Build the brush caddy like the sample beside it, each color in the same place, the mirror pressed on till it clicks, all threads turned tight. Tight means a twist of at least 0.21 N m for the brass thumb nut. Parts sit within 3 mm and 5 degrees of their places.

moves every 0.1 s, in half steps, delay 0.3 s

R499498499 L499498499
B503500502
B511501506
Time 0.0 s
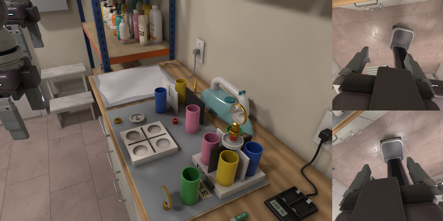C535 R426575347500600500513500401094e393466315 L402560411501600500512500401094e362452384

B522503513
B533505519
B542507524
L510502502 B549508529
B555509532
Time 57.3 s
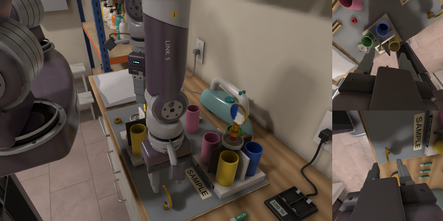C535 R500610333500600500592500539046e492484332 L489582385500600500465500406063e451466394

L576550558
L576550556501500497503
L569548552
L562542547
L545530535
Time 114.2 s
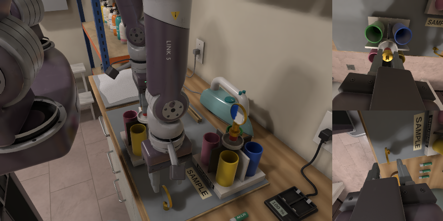C535 R500610333500600500592500539046e492484332 L485598392500600499521499402026e457477397

L497498499502606499500
L498498501499606498500
L498498501499606498500
L498498501499608498500
L498498501500606500500
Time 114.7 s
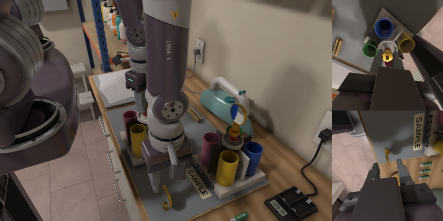C535 R500610333500600500592500539046e492484332 L484598392501600499428500431026e457477397

L497498499500606500500
L497500499501606497500
L497498499499604498500
L498498501499584498500
L498498501499564498500
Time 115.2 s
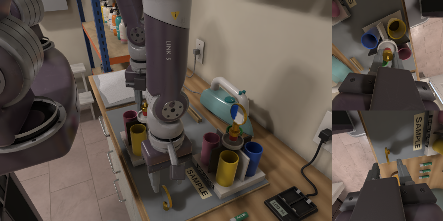C535 R500610333500600500592500539046e492484332 L484598392500600499403500524026e457477397

L498498501500538500500
hold
L496498500
hold
L496498500500504500500
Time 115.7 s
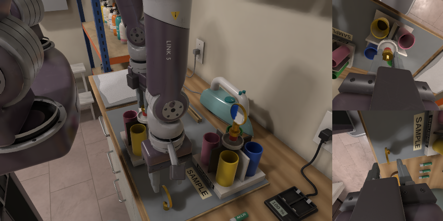C535 R500610333500600500592500539046e492484332 L485598392500600499440501580027e457477397

L496498500500526500500
L496498500500548500500
L498498501500538500500
hold
hold
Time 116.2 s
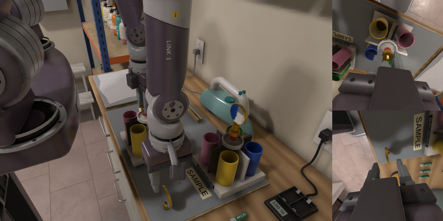C535 R500610333500600500592500539046e492484332 L484598392500600499448501585027e457477397

hold
L498498501499532498500
L498498501499558498500
L496498500500542500500
hold
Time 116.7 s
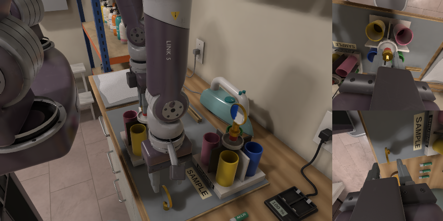C535 R500610333500600500592500539046e492484332 L484598392500600499462501593027e457477397

hold
L496498500500502500510
hold
hold
L498500501
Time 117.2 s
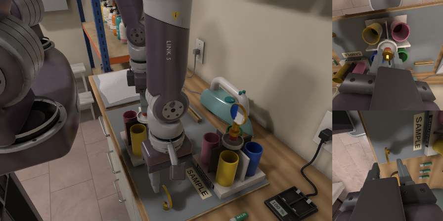C535 R500610333500600500592500539046e492484332 L485598392500600499489501599026e457477397

R498502501500500500490 L498498501
R497520504500496500500 L498490501
R496538505500494500500e527538509 L498480501
R496550502e540548513 L498472501e495490503
R496556500499498498500e537558510 L498466501e481476503
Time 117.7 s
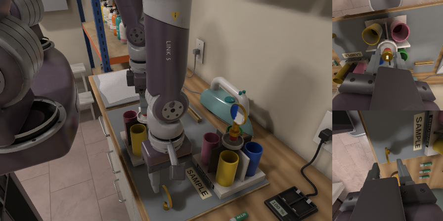C535 R500610333499600500592500539039e493484332 L484598392500600499489501599036e457477397

R498558501e527560509 L496452505500498500500e471468508
R496556502e522560504 L491440513502492499500e460460514
R496546500 L481448530502480499500e462466522
R496536500 L473464545500472500500e467474528
R498522501 L468478561501466502500e475482535
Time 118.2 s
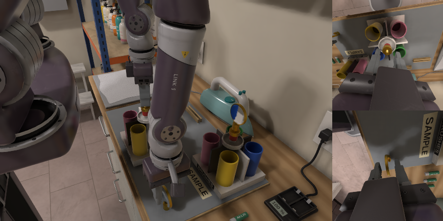C535 R500625333499600500591501542036e501498335 L484589392500600499489501599036e452471398

R498510501502500499464 L466488569501464502500e479486538
R498504501 L463494573501464502500e480490540
L460494572501464502500e480490540
L460492572500462500500e477490539
L463492573502462499500e477490534
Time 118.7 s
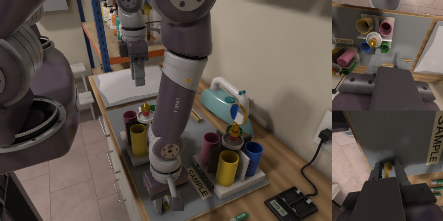C535 R500634333499600500591500542022e504508335 L478580406501600500464501593036e443463406

L463492573503464501500
L464492570501464502500
L464494570501464502500
L466494566503468501500
L473494552503474501500
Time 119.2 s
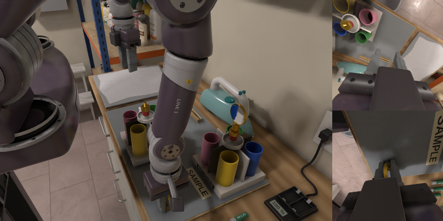C535 R500634334500600500591500542017e504508335 L469579426501600499434501575036e436460417

L481494534501482502500
L491496518501490502500
hold
L496500500
hold
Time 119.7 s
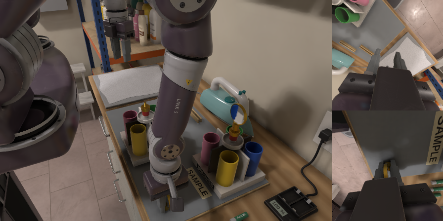C535 R500634334500600500591500542017e504508335 L461577441500600499417501555036e431460424

R497498499
R497486499
R497472499 L499498498
R497460499
R497456504
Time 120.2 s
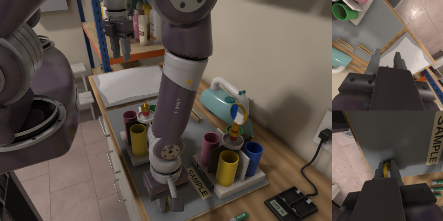C535 R500634334500600500591500542017e504508335 L461577442500600499416500554036e431460424

R493456522
R488458542
R483454560
R480446571500498500500
R476440577e455444561 Le499500498
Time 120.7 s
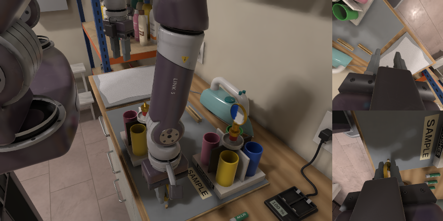C535 R499624335500600500591500542017e500498336 L461577442500600500416500554036e431460424

R476440577
R478442576
R478442576
R478442576e436460519
R477440579500498500500e438464511 Le500500500
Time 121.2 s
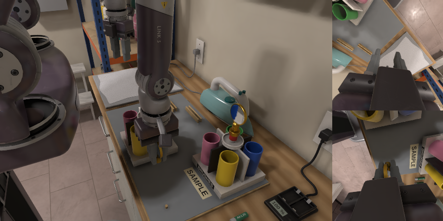C535 R494609355500600500590500543017e488483351 L461577442500600499416500554036e431460424

R477440579
R477440579
R479446573
R482452565
R486470548501498502500
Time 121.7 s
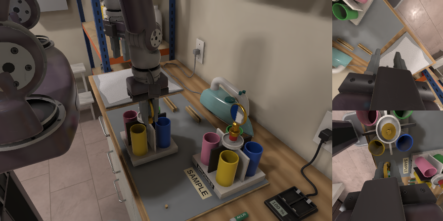C535 R488593376501600500590499543017e471472357 L461577442500600499416500554036e431460424

R490490530
hold
hold
R499498498
hold
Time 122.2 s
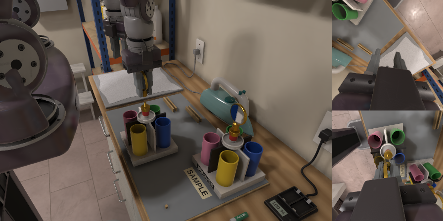C535 R484584392500600500590500544017e465468360 L461577442500600499416500554036e431460424

R497500499
R497508499500502500500
R500518500501502502500
R500526500
R500526500
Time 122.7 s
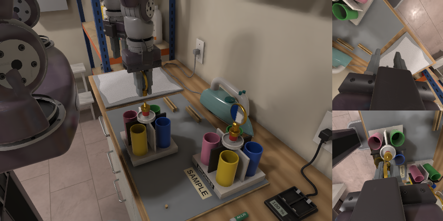C535 R484584392500600500590500544017e465468360 L461577442500600499416500554036e431460424

R499520498
R498512496
R498508496
R498508496
hold
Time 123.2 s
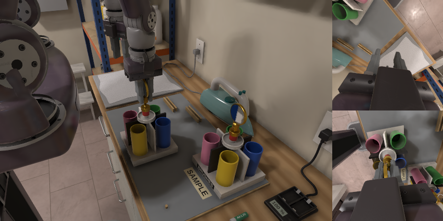C535 R484590393499600500590501543017e467473364 L461577442500600499416500554036e431460424

hold
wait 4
R498498496
hold
hold
R496502497
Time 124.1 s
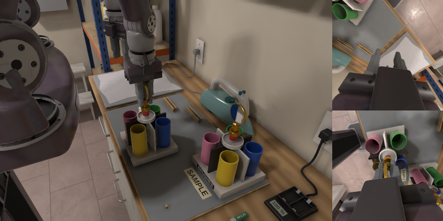C535 R484592392499600500590501543017e468474364 L461577442500600499416500554036e431460424

R496506497
R498508496
R499510498
R498516496
R498518496
R498518496
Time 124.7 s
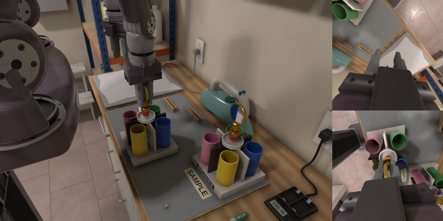C535 R484593392499600500590501543017e468474365 L461577442500600499416500554036e431460424

hold
hold
R498508496
R498500496
R498494496
R498492496
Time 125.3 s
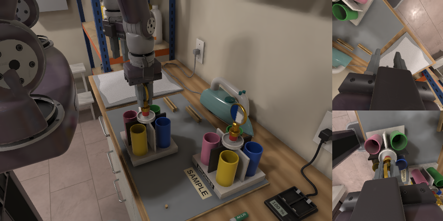C535 R484593392500600501590500543017e468475365 L461577442500600499416500554036e432460424

R498492496
R496494497
hold
hold
R498500496
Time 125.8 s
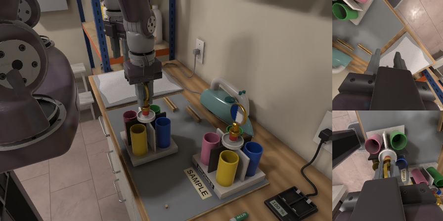C535 R484592392499600501590500543017e468474364 L461577442500600499416500554036e431460424

R498504496
R498504496
R498502496498500501517
hold
hold
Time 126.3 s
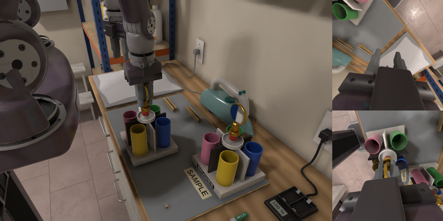C535 R484593392499600501590500543017e468474365 L461577442500600499416500554036e431460424

hold
R499496498
R497484499
R497468499
R499452498
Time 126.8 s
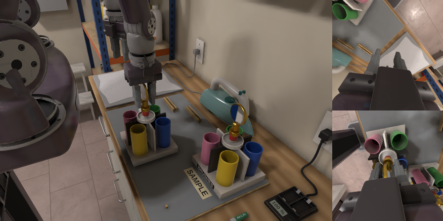C535 R484593392499600500590501543034e468475365 L461577442500600499416500554036e431460424

R498442496
R498434496500500500500
R499432494500500500515
R501450466
R504472433500500500531
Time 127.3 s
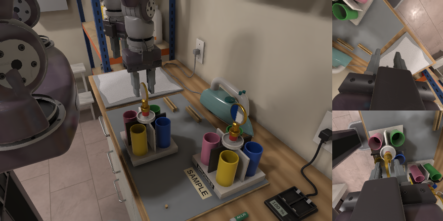C535 R484582392499600500590501543034e465468360 L461577442500600499416500554036e431460424

R507478409
R507476395500500500518
R506478394
R505480403497500499507
R503484427
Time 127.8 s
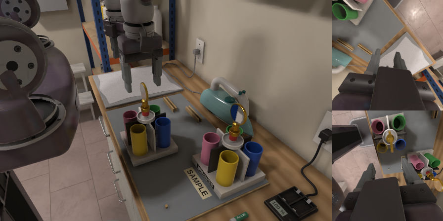C535 R485571377499600501590500543083e461459346 L461577442500600499416500554036e431460424

R502488452
R501494475
hold
hold
hold
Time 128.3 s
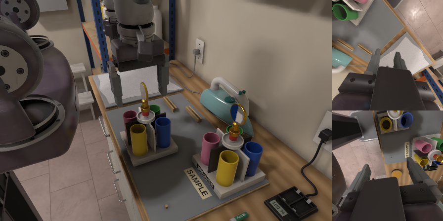C535 R486567357500600501590500543094e455454331 L461577442500600499416500554036e431460424

hold
hold
hold
hold
hold
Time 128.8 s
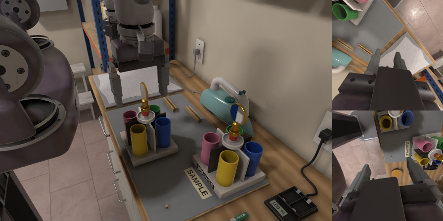C535 R486567357500600500590500543094e455454331 L461577442500600499416500554036e431460424

hold
hold
hold
hold
hold
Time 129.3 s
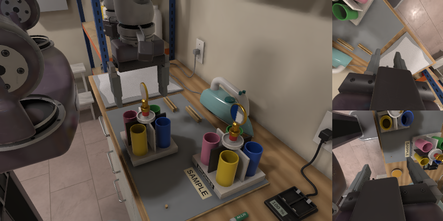C535 R486567357500600500590500543094e455454331 L461577442500600499416500554036e431460424

done
